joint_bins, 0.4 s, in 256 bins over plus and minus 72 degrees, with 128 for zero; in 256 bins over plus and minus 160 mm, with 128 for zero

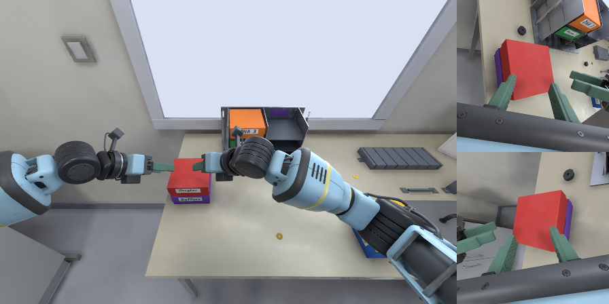R joints 72 18 -63 104 43 -63 59, 518 68 173, 44 60 -67, 36 -80 -48, 55. L joints 77 63 -70 115 73 -40 40, 516 196 173, 48 -57 -66, -32 -82 48, 55. Torso joints 470. Base. Head 0 44. Camera 154 0 593, 72 0 -70, 0 -100 0

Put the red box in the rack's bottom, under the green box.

125 128 127 125 126 132 126 127 125 126 127 125 125 131 127 127 128 128 128 128 128 128
